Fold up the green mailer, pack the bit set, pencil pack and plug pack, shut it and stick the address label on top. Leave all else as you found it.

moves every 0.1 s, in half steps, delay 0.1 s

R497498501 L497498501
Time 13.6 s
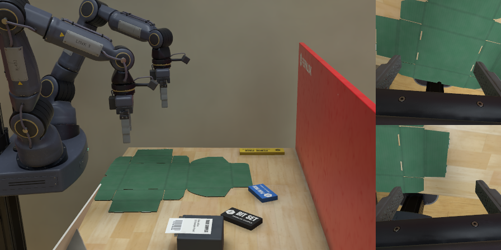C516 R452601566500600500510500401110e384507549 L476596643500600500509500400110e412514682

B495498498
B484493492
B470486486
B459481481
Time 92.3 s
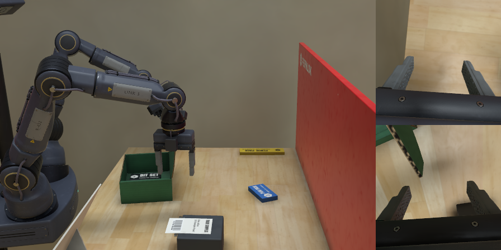C516 R495628549500600502600500502084e419553533 L480632683547588495489500401072e384542677

R583534466498432499500
R549524477498460499500
R514508493
R500498500499498497500
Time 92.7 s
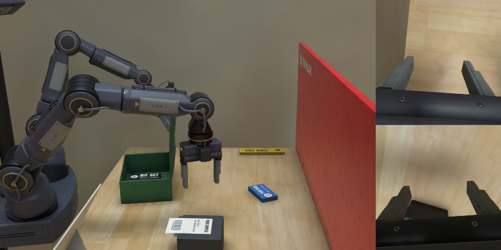C516 R507633544499600501594501534084e430562533 L480632683547588495489500401072e384542677

hold
R497498501 L498498499
R497492501e501494503 L498492499e504494495
R497480501e502482501 L497480501e504482497
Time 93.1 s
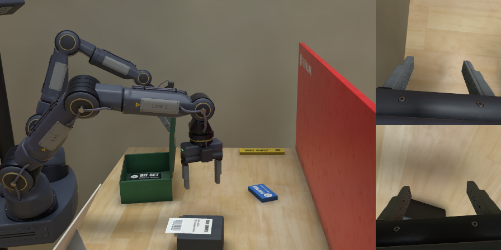C516 R506633544499600500594500534084e430561533 L480632683547588495489500401072e384541677

R497466501e502470501 L498468499e503468499
R498456499e502462501 L497458501e503462499
R498448499e502460501 L498448499e498458499
R498448499e502460501 L498446499e498458499
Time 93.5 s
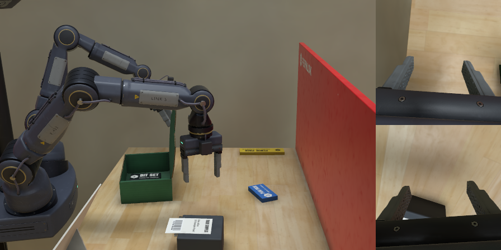C516 R507625544500600500594500534084e430553533 L480624683547588495489500401072e384533677

R497456501e504462502 L498454499e503460499
R497460501e504462502 L499460502e504460500
R497460501e504462502 L499460502e504460500
R498458499e502462501 L498458499e503460499
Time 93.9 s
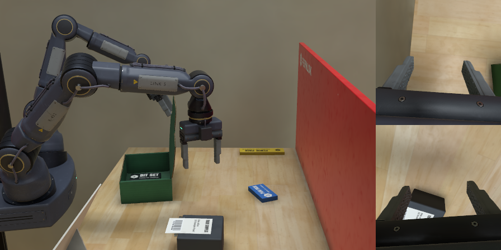C516 R507615544500600500594500534084e430544533 L480614683547588495489500401072e384524677

R498456499e502462501 L498458499e503460499
R498458499e502462501 L497458501e502460501
R497460501e502462501 L497460501e504460500
R497460501e504462502 L497460501e504460500
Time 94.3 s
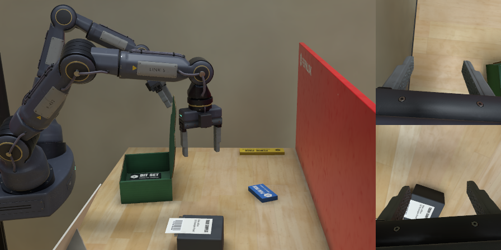C516 R507606544500600500594500534084e429535533 L480605683547588495489500401072e384516677

R498456499e502462501 L498458499e503460499
R498460499e502464501 L498460499e503462499
R497460501e503462499 L498460499e504460500
R497468501e504462500 L497468501e508462502
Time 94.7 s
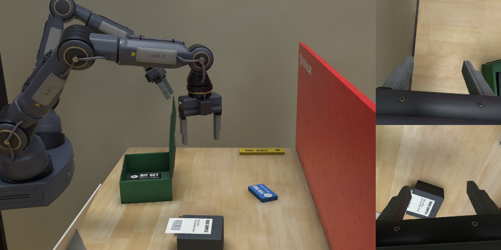C516 R507597544500600500594500534084e430527533 L480596683547588495489500401072e384507677

R498480499e504474500 L497480501e509472500
hold
hold
hold
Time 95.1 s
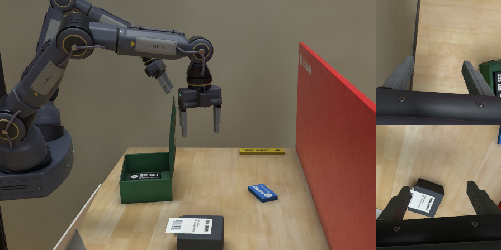C516 R507594544500600500594500534084e430523533 L480593683547588495489500401072e385503677

hold
R497496501
B502500500
B511499500
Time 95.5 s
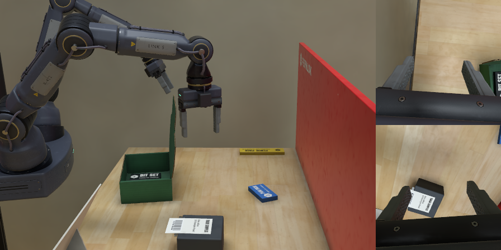C516 R507594544500600500594500534084e430523533 L480593683547588495489500401072e385503677

B525498499
B538498498
B547497497
B552497497
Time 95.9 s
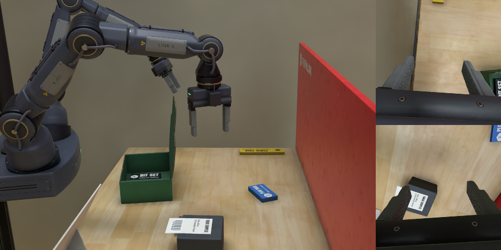C516 R518594544500600500594500534084e445523534 L493593683547588495489500401072e400503678

B551497497
B545497497
B533497498
B518499499
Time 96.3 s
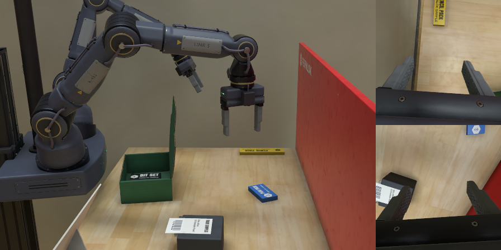C516 R539594544499600500594501533084e463523534 L515593684546588494488500401072e419503679

hold
hold
hold
hold
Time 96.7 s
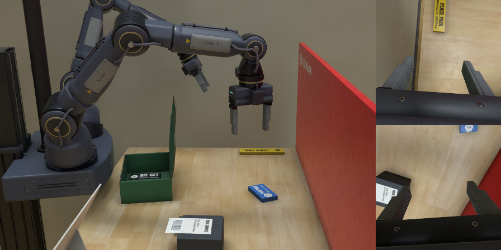C516 R541593544500600500595500533084e464523534 L516593684547588494488500401072e421503679

hold
hold
hold
R508534524 L513542495
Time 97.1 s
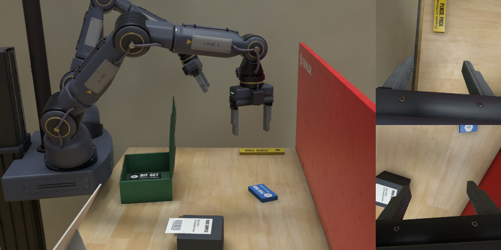C516 R541594544500600500595500533084e464523534 L517593684547588494488500401072e421503679

R522570546 L528586491
R530586557 L537608491
R527580555 L535602492
R522578555 L531600491
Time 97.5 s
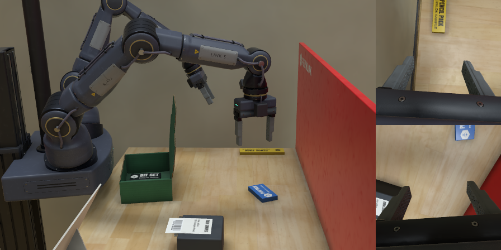C516 R547611555499600500594501533084e473531540 L524614682546589494488500401072e438511679

R523578553 L531596491
R525580554 L534600490
R527580555 L533594491
R525580554 L518556495
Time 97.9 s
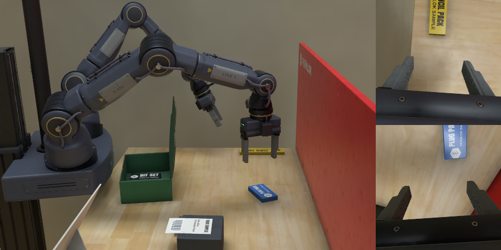C516 R552627566499600500595501533084e482543547 L531634680546589494488500401072e454524681

R522574551499500497500 L504516497
R511546532
R504514511
hold
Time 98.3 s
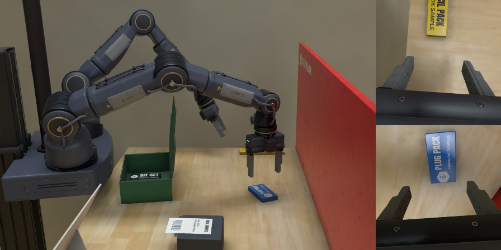C516 R557640574500600500595500533084e486552553 L533638679547588494488500401072e455526681

hold
R497512505 L534512499
R498526513 L571526496
R501534516 L583534493500498500500
